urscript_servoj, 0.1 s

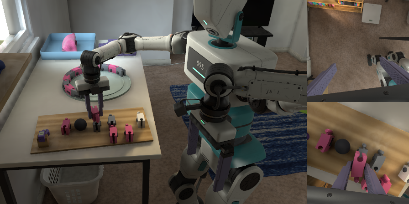R joints 76 45 -73 94 -99 97 134, 496 -239 101, 0 1 -100, -100 -6 0, 38. L joints 2 119 15 122 123 -89 35, 319 353 276, 0 0 -100, 0 -100 0, 128. Torso joints 371. Base. Camera 663 817 821, -33 -78 -53, -93 36 3
servoj([1.3239, 0.7767, -1.2744, 1.6347, -1.7340, 1.6971, 2.3365]) # right
rq_move(180) # right
servoj([0.0392, 2.0712, 0.2697, 2.1249, 2.1546, -1.5489, 0.6077]) # left
rq_move(0) # left
set_torso([0.371])
set_base([0.000, 0.000, 0.0000])

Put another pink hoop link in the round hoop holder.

servoj([1.3175, 0.8761, -1.2649, 1.6416, -1.7187, 1.6873, 2.0902]) # right
rq_move(255) # right
set_base([0.000, 0.000, 0.0001])
